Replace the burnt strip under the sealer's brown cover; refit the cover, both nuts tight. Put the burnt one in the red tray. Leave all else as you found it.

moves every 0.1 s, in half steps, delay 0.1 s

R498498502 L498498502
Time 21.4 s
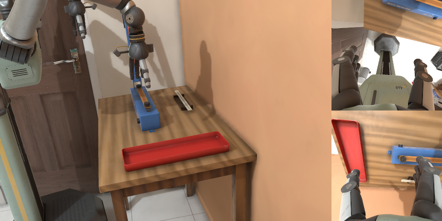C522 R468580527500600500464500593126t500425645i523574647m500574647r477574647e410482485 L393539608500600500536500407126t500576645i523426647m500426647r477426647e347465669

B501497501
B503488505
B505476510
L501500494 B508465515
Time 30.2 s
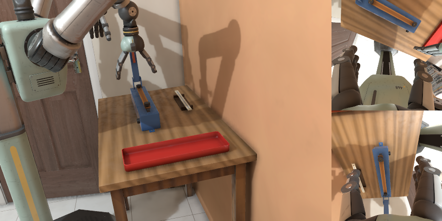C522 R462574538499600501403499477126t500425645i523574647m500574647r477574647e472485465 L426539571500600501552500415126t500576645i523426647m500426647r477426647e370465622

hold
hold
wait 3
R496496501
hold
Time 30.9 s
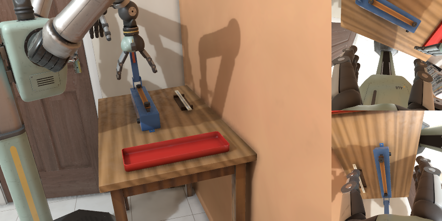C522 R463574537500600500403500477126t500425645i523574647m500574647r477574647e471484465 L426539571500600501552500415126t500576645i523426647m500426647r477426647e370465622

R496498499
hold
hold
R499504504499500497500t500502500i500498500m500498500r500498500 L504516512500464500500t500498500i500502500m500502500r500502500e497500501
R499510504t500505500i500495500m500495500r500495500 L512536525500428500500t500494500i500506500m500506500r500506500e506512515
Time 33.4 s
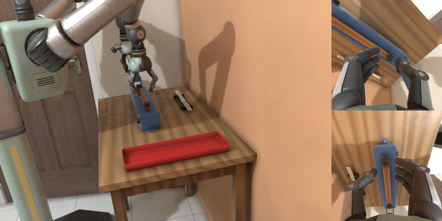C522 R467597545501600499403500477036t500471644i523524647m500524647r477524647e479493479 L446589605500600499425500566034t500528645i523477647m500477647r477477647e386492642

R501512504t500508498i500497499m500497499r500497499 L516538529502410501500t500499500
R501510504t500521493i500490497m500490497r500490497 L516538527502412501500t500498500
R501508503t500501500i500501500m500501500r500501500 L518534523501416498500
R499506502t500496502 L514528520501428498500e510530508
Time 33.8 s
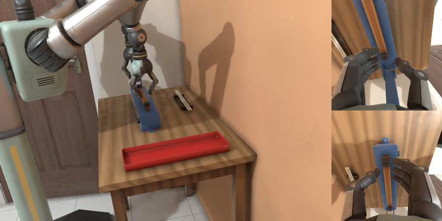C522 R468600546501600499403501477021t500481642i523519645m500519645r477519645e480495481 L451598611499600500400499504035t500528645i523475647m500475647r477475647e390501645

R497504501 L507516511501458498500
R498500499 L499504502500484500500
hold
hold
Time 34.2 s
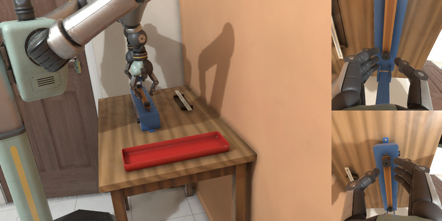C522 R468601547501600499403501477033t500474645i523524646m500524646r477524646e480495482 L452601614500600500403500477034t500527645i523475647m500475647r477475647e391505646

hold
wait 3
L496498499
hold
hold
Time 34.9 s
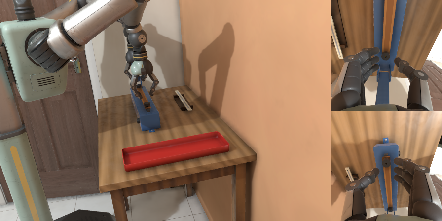C522 R468601546501600499403501477034t500473645i523525646m500525646r477525646e480495482 L452601614500600500403500477034t500527645i523475647m500475647r477475647e391505646

hold
R499510497502500501500 L498508506
R499524497 L496518511
R498530499 L498526512
R500532500 L499532510
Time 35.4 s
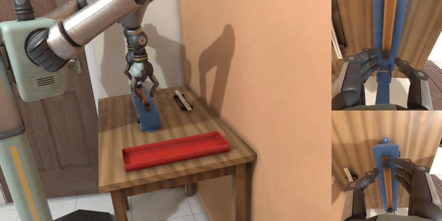C522 R468603546500600500403500478034t500473645i523525646m500525646r477525646e481497482 L452603615500600500403500477034t500527645i523475647m500475647r477475647e390506647

R498530499 L496530505
R497524501 L497524497501500498500
R493514514500500500500 L500514481
R490502530 L505504466
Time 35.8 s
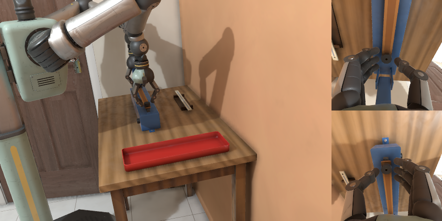C522 R468610546500600500403500477034t500473645i523525646m500525646r477525646e483501484 L452609616500600500403500477034t500527645i523475647m500475647r477475647e391510648

R489498538 L507498462e527498477
R492498535 L502498463e522496480
R511498529e495498526 L485498470
R528498516 L468498483
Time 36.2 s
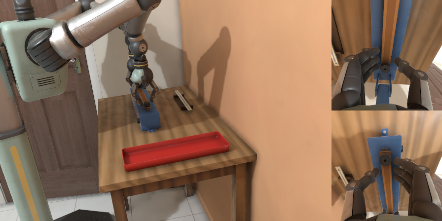C522 R467611554500600500403500477034t500473645i523525646m500525646r477525646e483502492 L453610609500600500403500477034t500527645i523475647m500475647r477475647e395510645

R527498484 L469498517
R521498450 L475498548r500505499
R520500429i500492499 L477500568r500511498
R511500432i500488498 L486500567r500514497
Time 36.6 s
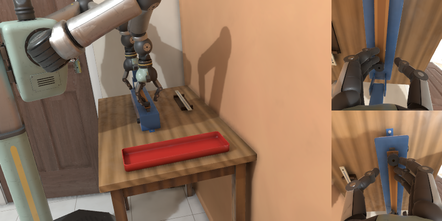C522 R472610551500600500402500478034t500473645i523535648m500525646r477525646e483502488 L448610611501600500402501478035t500527645i523475647m500474647r477464648e391510648

R480500449m500490499e499496466 L515502549m500511498r500508498e503500499
R450500479i500499500m500490499e497492503 L545502522i500503499m500511498r500501500
R452500517m500497500e498494537 L546500482m500504499r500498501
R471500547 L525500452m500501500
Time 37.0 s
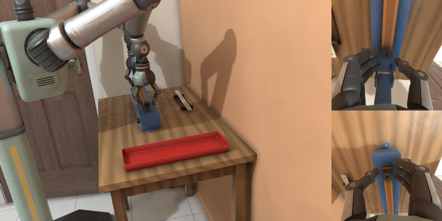C522 R468611542500600500403500478034t500473645i523523646m500525647r477526647e483501480 L452610620500600500403500477034t500527645i523474647m500475646r477478646e390510649

R484498564m500501500 L508498435m500499500
R498498561t500506499 L494498439t500495499
R523498544t500503499m500501500 L469498455
R540498518 L454498480t500499500
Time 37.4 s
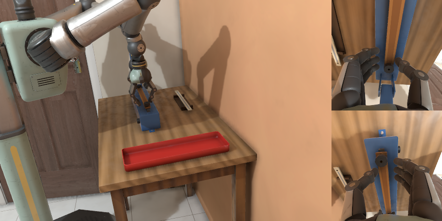C522 R465611554500600500403500478035t500472645i523524647m500524647r477525646e482501492 L455610609500600500403500477034t500528645i523475646m500476646r477476647e396511644

R534498480 L462498519
R522498448e505498449 L474498550e466496524
R520500429e503496436 L475500572r500509498
R511498432i500488498 L486500567r500514497
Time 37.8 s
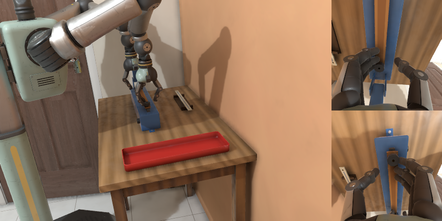C522 R472611551500600500402500478034t500474645i523534648m500525647r477525646e483501488 L448610611501600500402501478034t500527645i523475646m500475646r477464648e391510648

R481500449m500491498 L514502551m500510499r500508498
R450500481i500498500m500491499 L545502522m500510499r500501500
R451500519i500501500m500497499 L546500482m500504500
R473498548m500499500 L523498451i500501500m500501500r500498501
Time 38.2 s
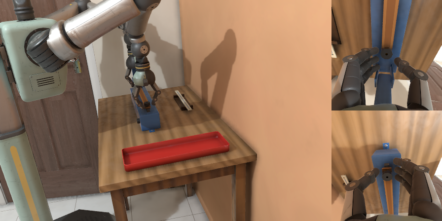C522 R467611542500600500403500478034t500474645i523523646m500525646r477526647e483501480 L452610620500600500403500477034t500527645i523474646m500475647r477477646e390511649

R484498564t500502500m500501500 L508498435m500499500
R498498561t500505499e492500559 L494498439t500495499e524496479
R524498542t500503500e495500532 L470498458
R541498516t500501500e501504504 L456496481t500499500
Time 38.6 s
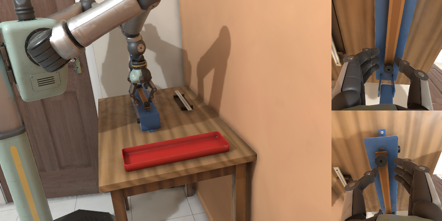C522 R465611554500600500403500478035t500472645i523525646m500524646r477525646e482501492 L455610609500600500403500477034t500528645i523475646m500476647r477476647e396511644

R535498478e505502472 L462498519
R522498448 L474498550
R518500430 L476500570r500509498
R512498434i500488498 L484500566r500513498
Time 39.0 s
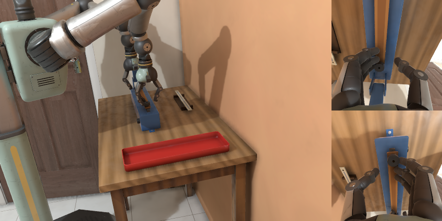C522 R472611551500600500402500478034t500473645i523534648m500525646r477525646e483501488 L449610611501600500402501478035t500527645i523475646m500474647r477465648e391510648

R481500449m500491499 L515502549m500510498r500508498
R448500478i500498500m500490499 L548502521m500511498r500502500
R449500519i500501500m500497499e497494539 L546502482m500504500r500499501
R473500548m500499500e496494562 L523500451m500501500r500498501
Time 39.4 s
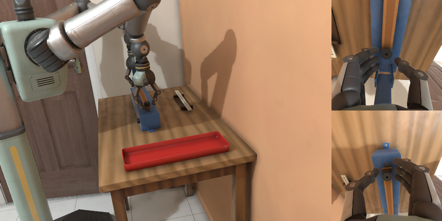C522 R467610542500600500403500478034t500473645i523523646m500525647r477526647e483501480 L452610620500600500403500477034t500527645i523474647m500475646r477477646e390511649

R486498565m500501500e495500564 L507498437m500499500
R498498563t500506499e495504558 L494496439t500495499e524496479
R524498540t500503499e498506531 L470498458m500499500e504494495
R539498516t500501500e503506503 L456498481t500499500
